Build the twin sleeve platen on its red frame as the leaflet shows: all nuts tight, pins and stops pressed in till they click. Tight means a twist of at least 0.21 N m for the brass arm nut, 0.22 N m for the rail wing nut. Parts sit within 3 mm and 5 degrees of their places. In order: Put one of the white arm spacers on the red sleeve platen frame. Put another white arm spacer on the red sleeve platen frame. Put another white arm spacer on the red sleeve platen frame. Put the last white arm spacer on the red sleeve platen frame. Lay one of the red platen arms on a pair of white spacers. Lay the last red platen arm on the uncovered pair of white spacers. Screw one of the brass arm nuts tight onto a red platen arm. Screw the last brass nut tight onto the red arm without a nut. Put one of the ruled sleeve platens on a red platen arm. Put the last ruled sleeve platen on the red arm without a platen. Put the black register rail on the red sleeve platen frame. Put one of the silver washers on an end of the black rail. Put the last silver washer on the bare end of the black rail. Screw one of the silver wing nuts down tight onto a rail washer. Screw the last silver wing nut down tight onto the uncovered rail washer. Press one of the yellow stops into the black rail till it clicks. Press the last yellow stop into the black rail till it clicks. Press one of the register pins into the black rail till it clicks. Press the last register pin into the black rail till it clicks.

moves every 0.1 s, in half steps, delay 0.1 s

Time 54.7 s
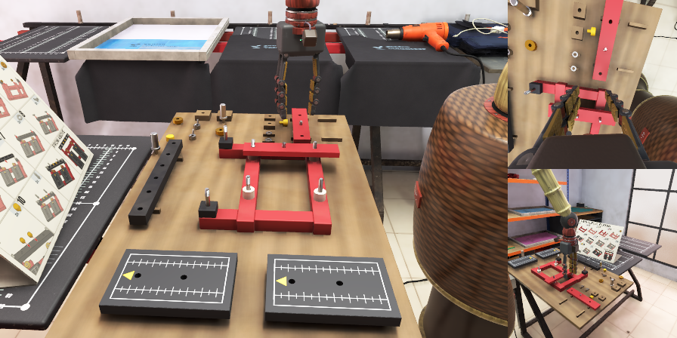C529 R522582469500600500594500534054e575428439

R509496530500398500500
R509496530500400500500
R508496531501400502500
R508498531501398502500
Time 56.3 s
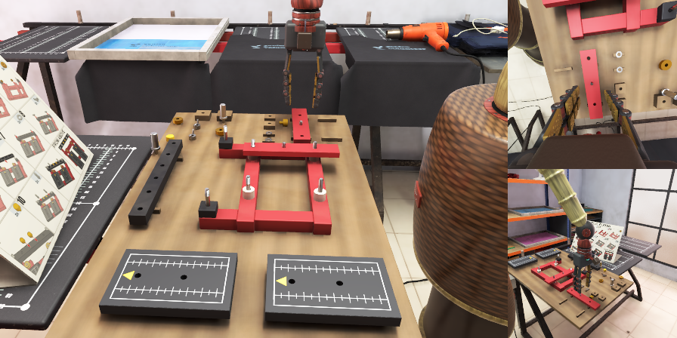C529 R528589497500600500400500506054e573436456

R502516499
hold
hold
hold
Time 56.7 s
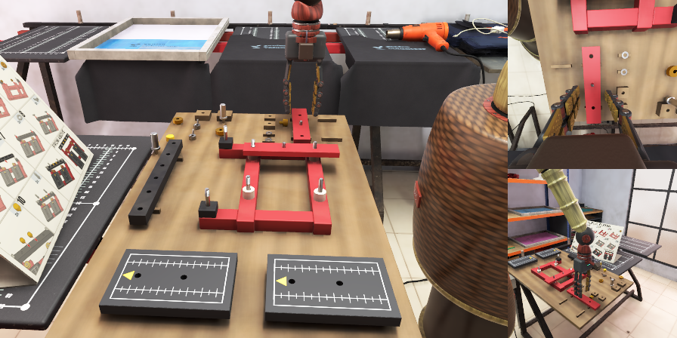C529 R528593497500600500400500505054e572437457

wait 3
R501496497
R501496494
hold
hold
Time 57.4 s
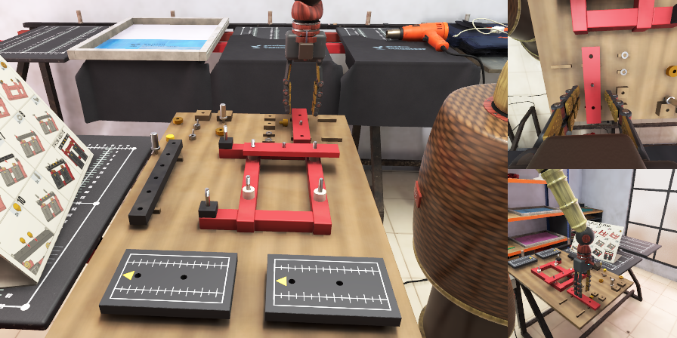C529 R528593497500600500400500505054e572437457

hold
R501508497
R501520497
R501532497
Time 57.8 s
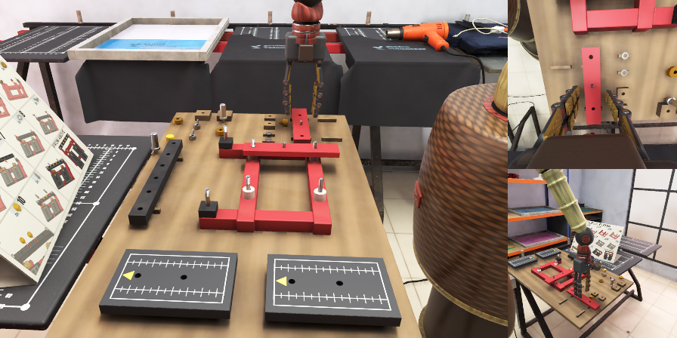C529 R528595496500600500400500505054e571439458

R500536500500500500477
R502534496
R501522497
R501508497
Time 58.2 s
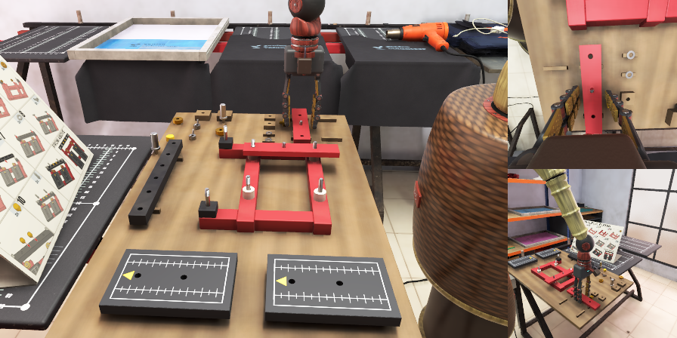C529 R527602497500600500400500505054e568443461

R503500498
hold
hold
hold
